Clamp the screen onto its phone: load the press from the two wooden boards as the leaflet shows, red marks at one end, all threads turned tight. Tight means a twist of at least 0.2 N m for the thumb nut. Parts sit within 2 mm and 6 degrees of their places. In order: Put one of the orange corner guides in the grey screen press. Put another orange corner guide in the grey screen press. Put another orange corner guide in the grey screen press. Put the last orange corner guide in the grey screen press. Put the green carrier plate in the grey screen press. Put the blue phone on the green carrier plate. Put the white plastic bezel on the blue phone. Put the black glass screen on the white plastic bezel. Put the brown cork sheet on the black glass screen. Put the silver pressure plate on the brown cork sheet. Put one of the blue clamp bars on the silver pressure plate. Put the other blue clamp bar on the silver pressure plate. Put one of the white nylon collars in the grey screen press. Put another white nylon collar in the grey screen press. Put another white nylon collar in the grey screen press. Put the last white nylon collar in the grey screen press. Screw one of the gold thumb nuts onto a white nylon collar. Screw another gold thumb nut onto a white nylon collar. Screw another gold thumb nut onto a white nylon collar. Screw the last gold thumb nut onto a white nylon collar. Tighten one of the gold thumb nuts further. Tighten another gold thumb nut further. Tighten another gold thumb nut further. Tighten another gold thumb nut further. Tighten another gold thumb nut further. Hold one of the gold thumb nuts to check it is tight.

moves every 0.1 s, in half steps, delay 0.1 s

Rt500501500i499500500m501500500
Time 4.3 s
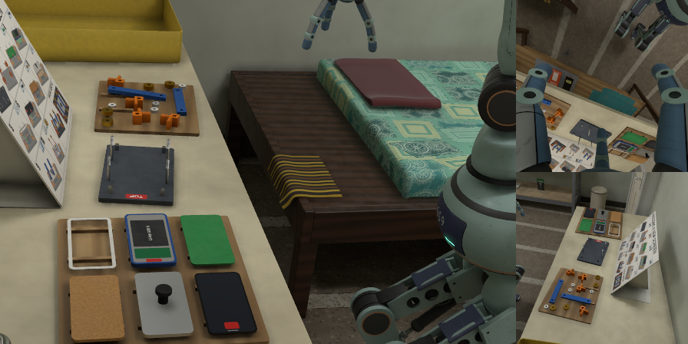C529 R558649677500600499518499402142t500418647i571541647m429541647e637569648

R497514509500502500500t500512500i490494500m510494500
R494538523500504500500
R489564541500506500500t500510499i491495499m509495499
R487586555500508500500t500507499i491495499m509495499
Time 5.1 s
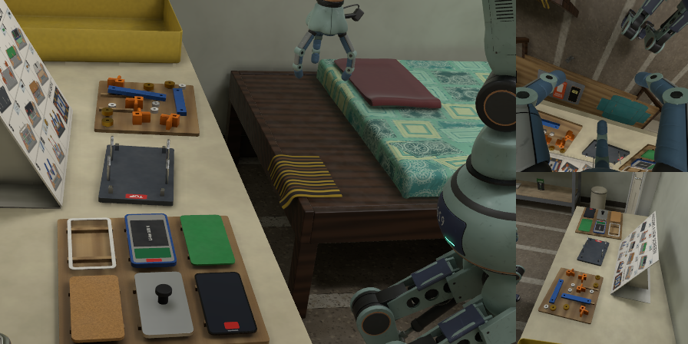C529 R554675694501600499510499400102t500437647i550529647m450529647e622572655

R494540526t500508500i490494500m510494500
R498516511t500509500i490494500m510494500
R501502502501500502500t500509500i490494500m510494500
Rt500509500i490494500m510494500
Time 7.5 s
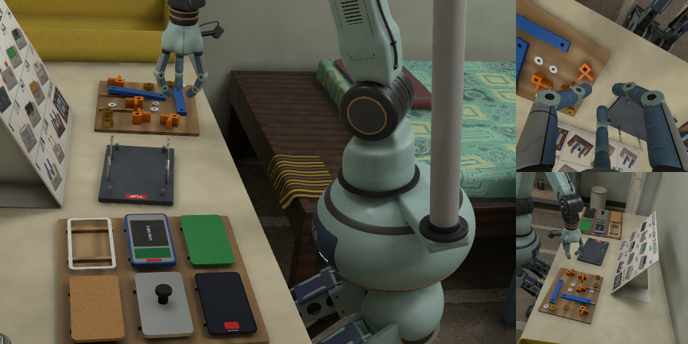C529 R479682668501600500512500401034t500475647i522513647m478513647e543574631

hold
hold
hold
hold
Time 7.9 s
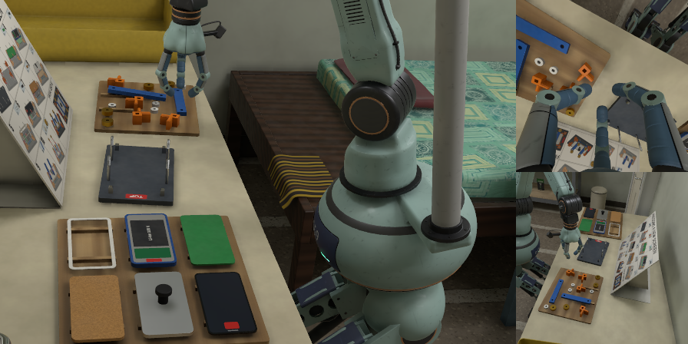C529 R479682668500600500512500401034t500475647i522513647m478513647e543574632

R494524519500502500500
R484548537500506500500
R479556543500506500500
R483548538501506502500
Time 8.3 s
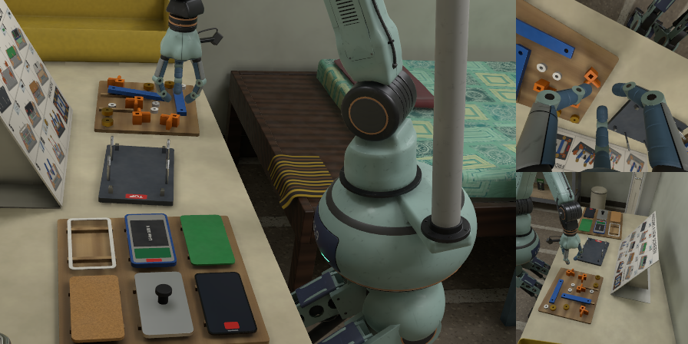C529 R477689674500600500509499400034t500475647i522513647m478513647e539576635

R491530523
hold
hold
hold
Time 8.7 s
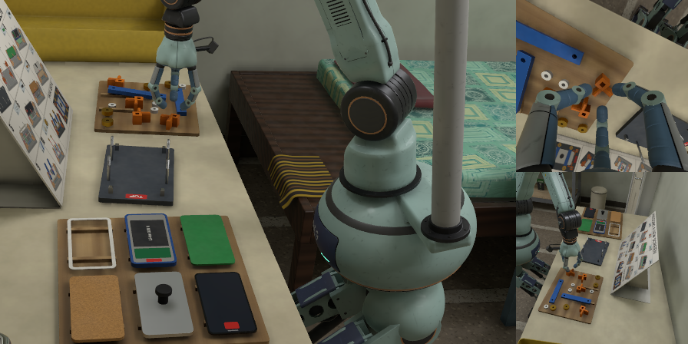C529 R475694678500600500507500400034t500475647i522513647m478513647e533579639

R503514501
R503530501
R503536501
R502534499
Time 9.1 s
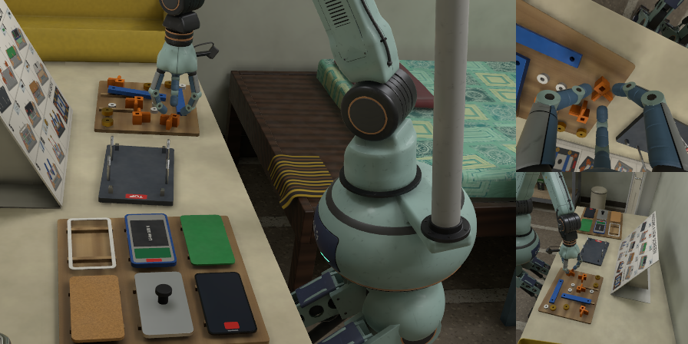C529 R476698678500600500507500400034t500475647i522513647m478513647e532580640

R500528500
R500522500
R500514500
hold
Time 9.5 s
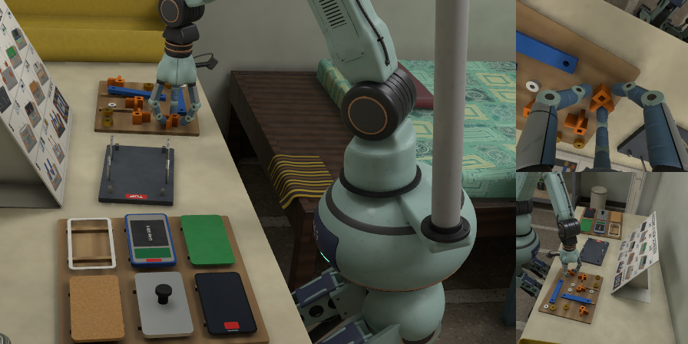C529 R476704678500600500507500400034t500475647i522513647m478513647e529582641

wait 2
Rt500505500i495497500m504497500
hold
Rt500505500i495497500m505497500
Rt500505500i495497500m505497500
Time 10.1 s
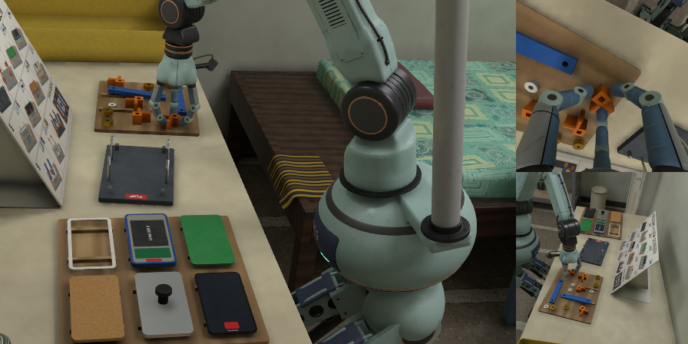C529 R476704678500600500507500400028t500479647i519511647m481511647e528583641

Rt500501500i495497500m501500500
Rt500505498i493496497m506496497
Rt500509495i488493493m513493493
Rt500512494i486492491m516491491
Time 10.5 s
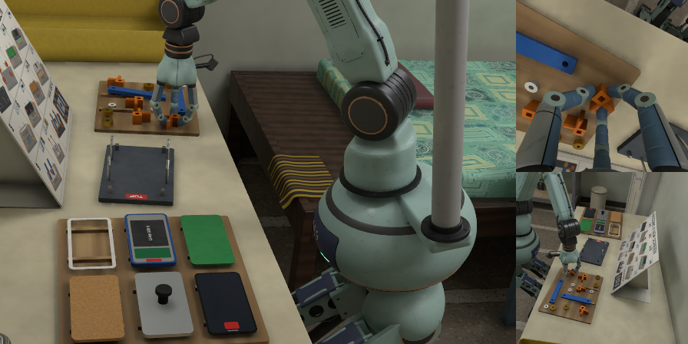C529 R476704678500600500507500400023t500481647i516509647m482510647e529582641

Rt500511495m515492492
hold
R499482498
R499452498m515491492
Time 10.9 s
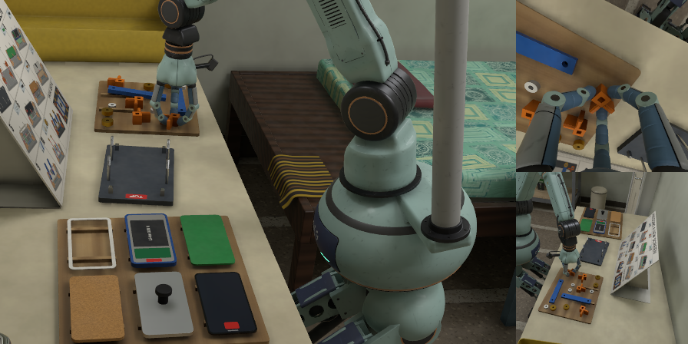C529 R476704678500600500507500400021t500482646i515508646m483510646e528583641

R499434484500496500500
R497436461500492500500
R496446430499486498500t500512495i485492492m517490491
R495452400499480498500
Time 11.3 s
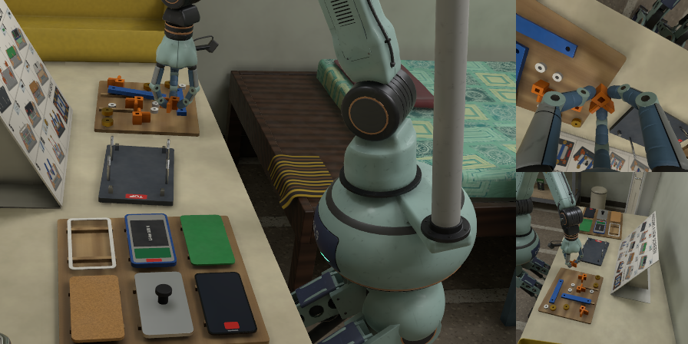C529 R475691671499600500512500401021t500482646i515508646m483510646e535578636

R493464386500476500500
R492480385500476500500
R494502405497480499500
R496526437497486499500
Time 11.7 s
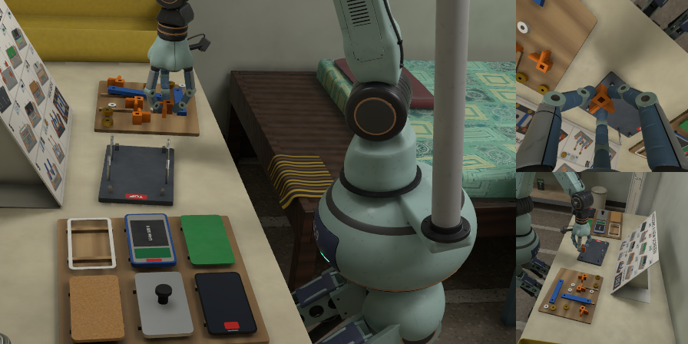C529 R474685648500600501528501404021t500482646i515508646m483509646e543574628

R498548465497492499500
R499564484
R498554497
R500526500
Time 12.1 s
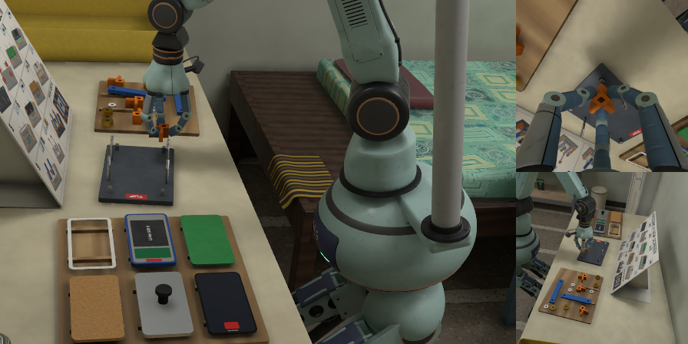C529 R474695641500600500533500406021t500482646i515508646m483509646e539576627

hold
hold
hold
R502506503500504500500
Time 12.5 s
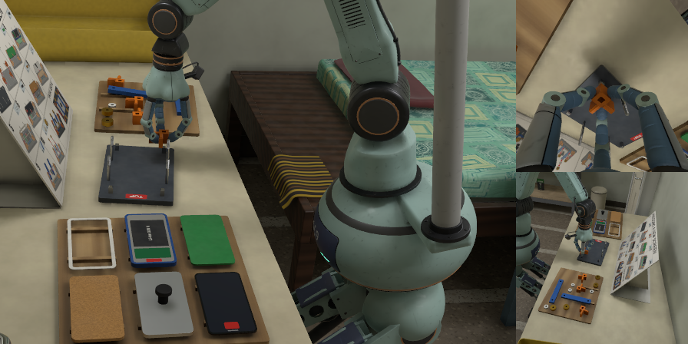C529 R474697641500600500533500406021t500482646i515508646m483509646e537577627

R503512505500506500500
R502510503
R501508502
R500510500
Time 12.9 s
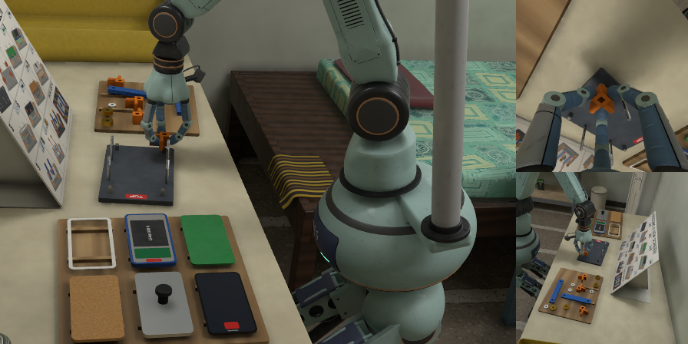C529 R474699641500600500531500405021t500482646i515508646m483509646e536577627

R500514500t500512494i484493492
R500518500
R500518500
R500514500
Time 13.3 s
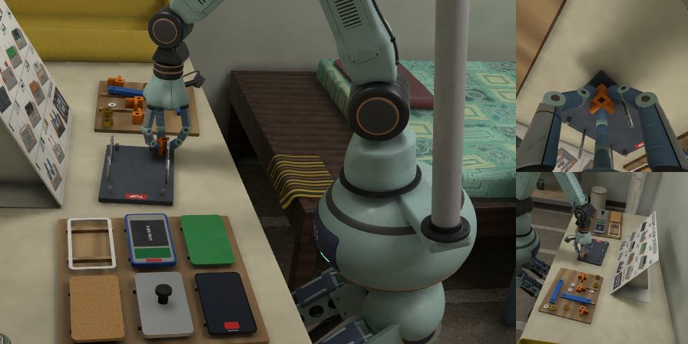C529 R474702642500600500531500405021t500482646i515509646m483510646e534578628

R500510500
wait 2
R499504498t500509496i488494494m512492493
Rt500503499i496498498m504497498
R500502500t500499500i501501500m499501500
Rt500497500i502502500m497502500
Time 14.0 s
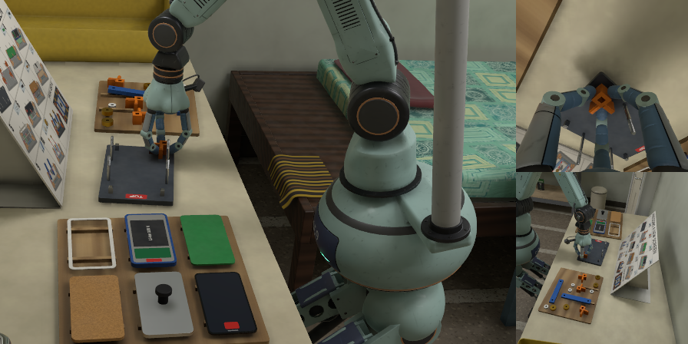C529 R474704641500600500531500405021t500481646i516509646m483510646e533579628

Rt500495500i504503500m496502500
Ri503502500m497502500
Rt500498500i504502500
Rt500499500
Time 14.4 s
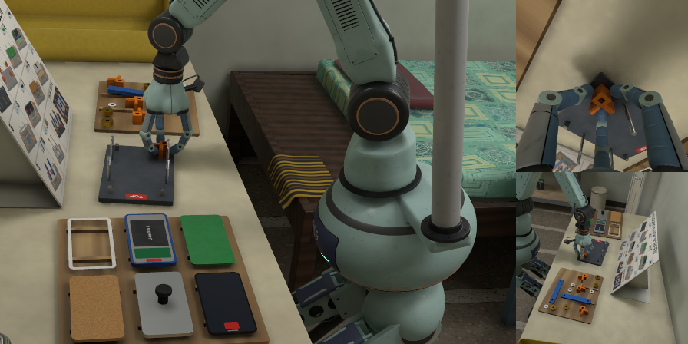C529 R474704641500600500531500405030t500477646i519511646m479512646e533579628

Rt500499500
hold
R500494500
R500468500
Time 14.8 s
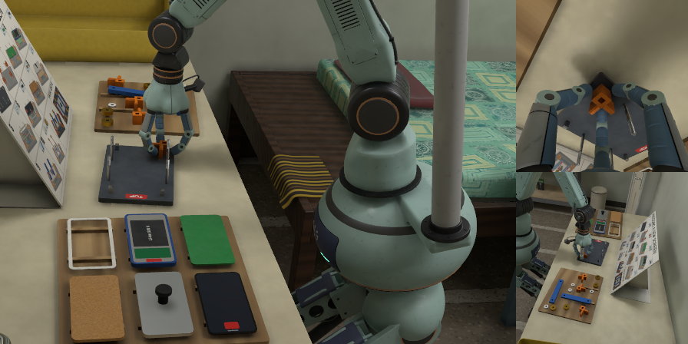C529 R474704641500600500531500405034t500475646i522513646m478512646e533579628

R500442500
R499428503500504500500t500499500
R495430511500508500500
R485446527500518500500
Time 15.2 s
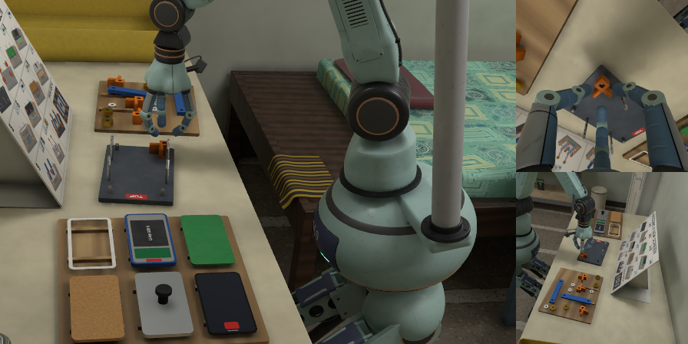C529 R474691642499600500529500404034t500475646i522513646m478512646e540576627

R478472546501534497500
R463496571501552497500
R452512593500566500500
R449526602501574502500
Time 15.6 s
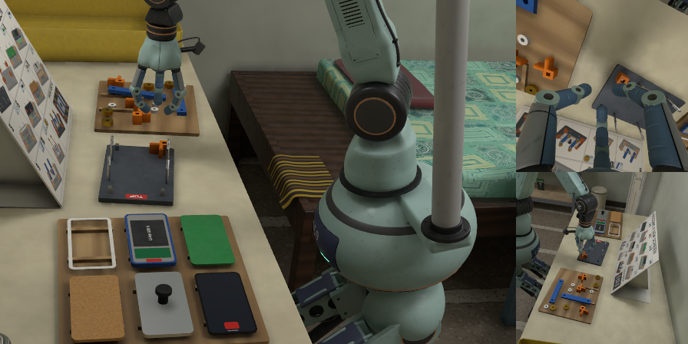C529 R467686654500600500498500400034t500474646i522513646m478512646e538576629

R450536601501574502500
R457538582501562502500
R468534563501548502500
R484520533501526502500
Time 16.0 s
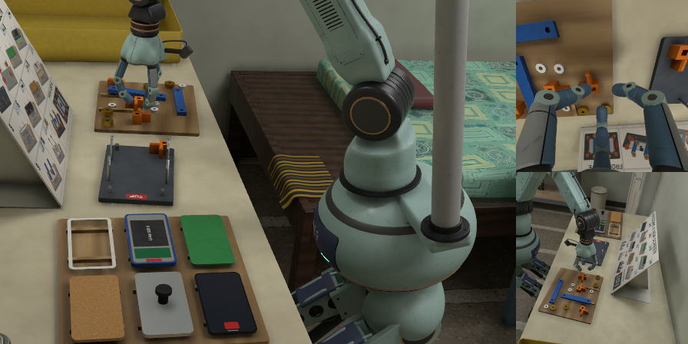C529 R458694674500600500450500413034t500474646i522513646m478512646e525585640

R495506511
hold
hold
R502512499
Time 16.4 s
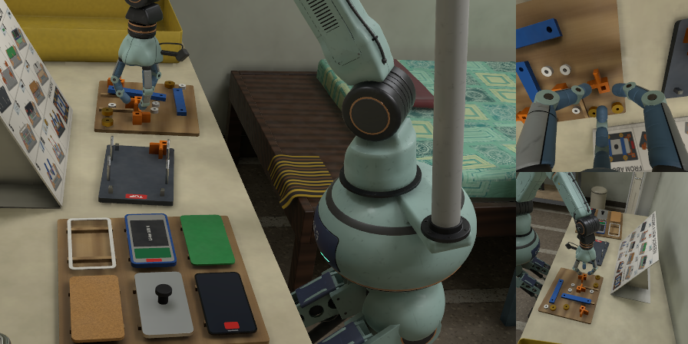C529 R456695677500600500444500417034t500474646i522513646m478512646e522587642

R502524499
R500530500
R500532500
R500528500
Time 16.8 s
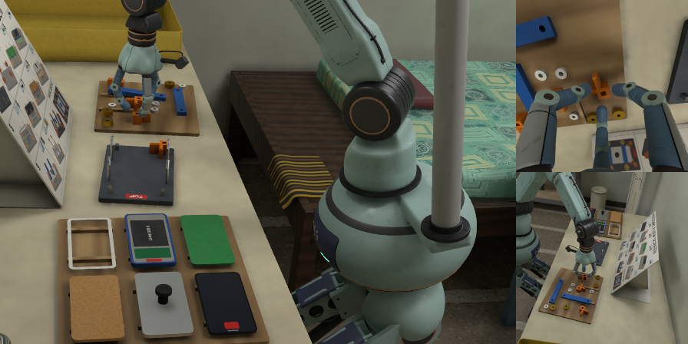C529 R456700677500600500444500417034t500474646i522513646m478512646e520589643

R500524500
R500514500
hold
hold
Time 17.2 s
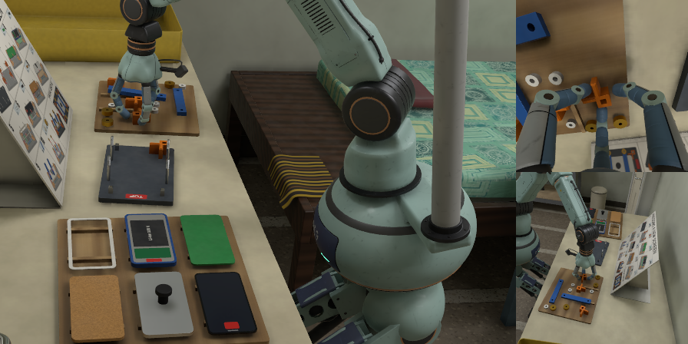C529 R456704677500600500444500417034t500474646i522513646m478512646e518590644

Rt500504500i496498500m504498500
hold
Rt500504500i496498500m504498500
Rt500504500i496498500m504498500
Rt500504500i496498500m504498500
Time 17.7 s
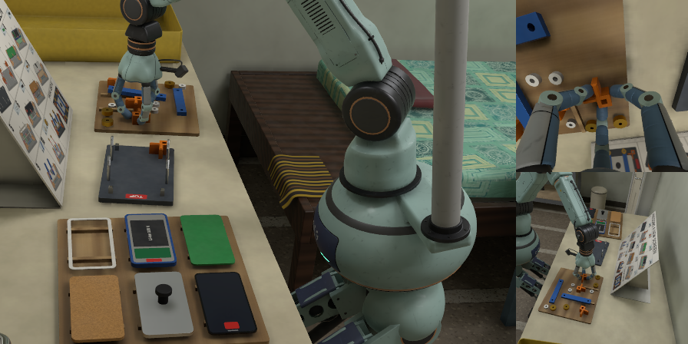C529 R456704677500600500444500417025t500479646i518510647m482510647e518590644

Rt500499500i500499500m500499500
Rt500504498i494496497m506496497
Rt500509495i488493493m512493493
Rt500513494i484491491m516491491
hold
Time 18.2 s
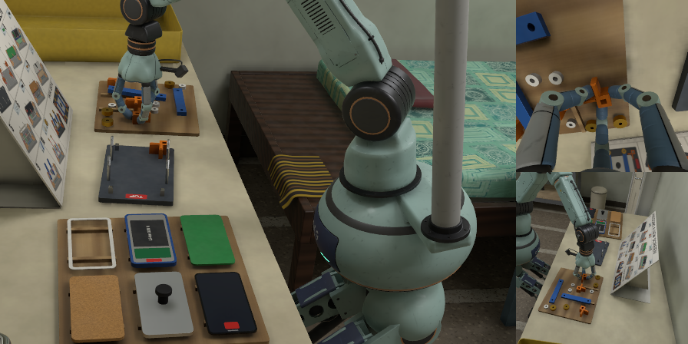C529 R456704677500600500444500417021t500480646i516509646m484509646e518590644

R500494500
R501468497
R500442493
R501438473500502500500
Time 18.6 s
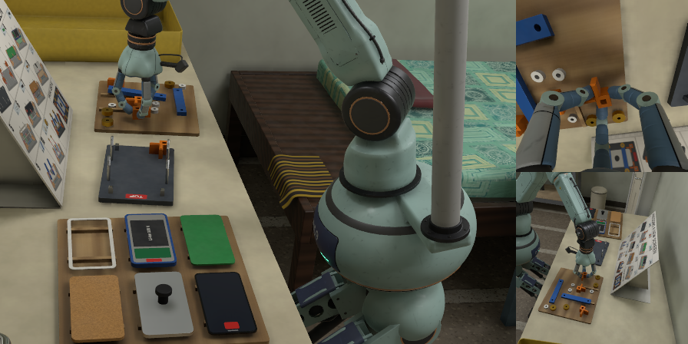C529 R456700676500600500444500417020t500481645i515509645m485509645e520589643

R499442445
R498452412499504498500
R496460387
R496472372500504500500
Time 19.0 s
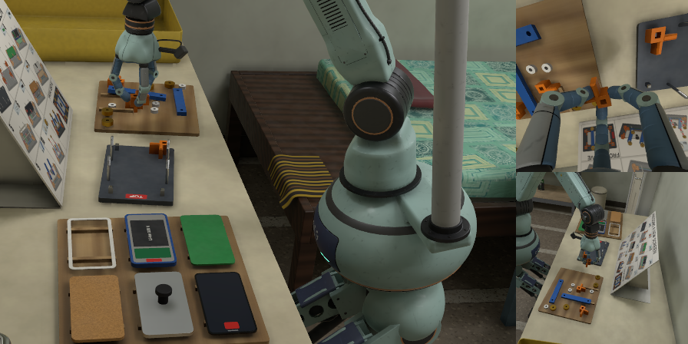C529 R456688662500600500442500418020t500481645i515509645m485508645e526583636

R497482364500506500500
R498490361497506499500
R497496364497506499500
R496500362497506499500
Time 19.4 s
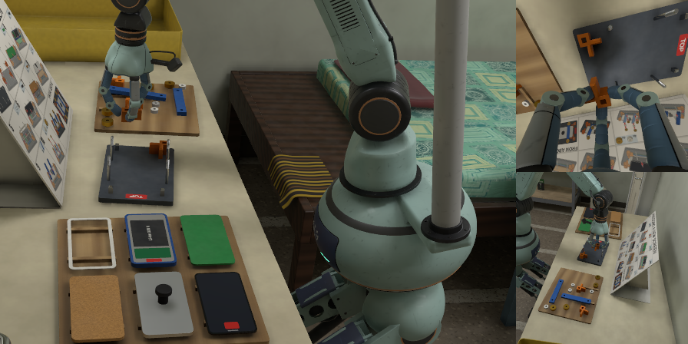C529 R455684633500600501439500421019t500482645i515508645m485508645e531580626

R497500367497504499500
R497502379497504499500
R496508394498504501500
R498526426
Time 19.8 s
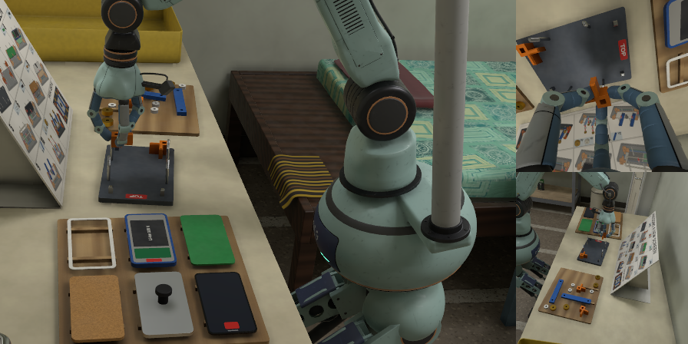C529 R455684605500600501436501423018t500482645i515508645m485508645e531581619

R499546455497502499500
R499562481
R499566496
R500540500i485494493m515494493
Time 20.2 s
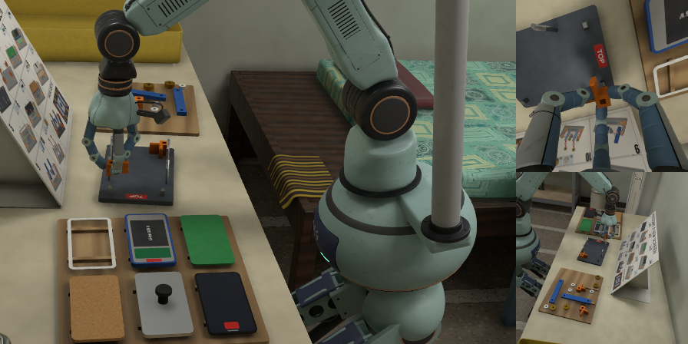C529 R454695597500600500435500424018t500483645i515508645m485508645e525584615

hold
R500502500
hold
hold
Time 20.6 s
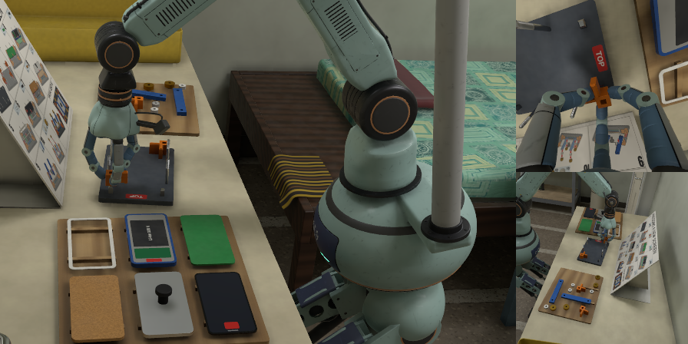C529 R454698596500600500435500424019t500483645i515509646m485509646e523586614

R499506503499502503500
R501512504496502505500
R501518502
R500522500
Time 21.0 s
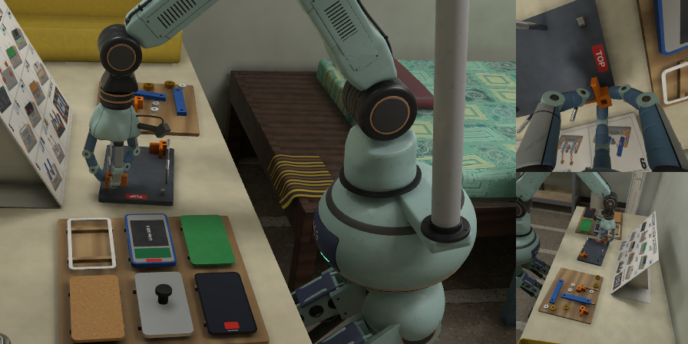C529 R454700597498600498434497425019t500482645i515510646m485509646e523586614

R499520498
R500514500
R500508500
hold
